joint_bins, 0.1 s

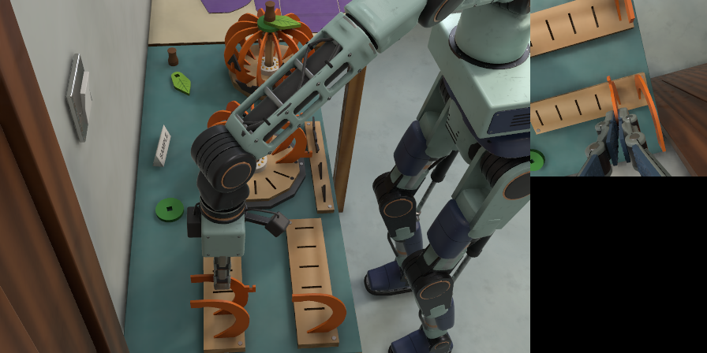R joints -40 60 -19 64 19 56 28, 595 329 935, 5 1 -100, 13 99 2, 3. Torso joints 441. Base. Camera 641 892 1848, -13 -63 -76, -98 19 1

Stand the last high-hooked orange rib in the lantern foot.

128 126 128 128 128 130 128 0 128 128 128 128
